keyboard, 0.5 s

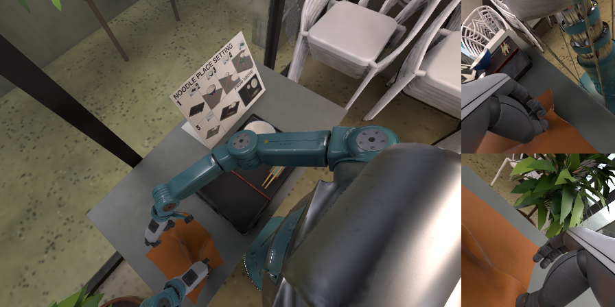R -292 823 47, 0 100 0, -67 0 -74, 55, tips 15 12 124, 22 81 126, 4 82 125. L -152 849 -79, 0 100 0, -67 0 -75, 0, tips 14 -45 122, 21 -58 125, 4 -56 124. Base. Camera 1681, -6 91 40, 100 6 0

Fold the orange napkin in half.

R> r8 L> f9
